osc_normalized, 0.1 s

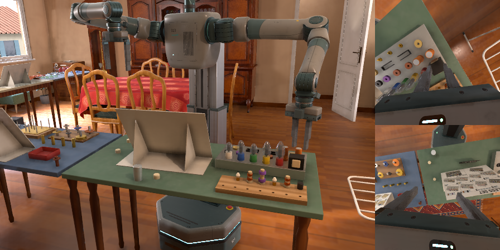R 511 -104 1236, 0 0 -100, 0 100 0, 128. L 307 717 939, 0 0 -100, 16 99 0, 37. Base. Camera 1522 1029 1394, -78 -56 -29, -58 81 -2

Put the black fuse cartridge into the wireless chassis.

[0.000, 0.000, 0.000, 0.000, 0.000, 0.000, -1.00, 0.129, 0.047, -0.026, -0.003, 0.002, -0.086, 0.42, 0.000, 0.000, 0.000]
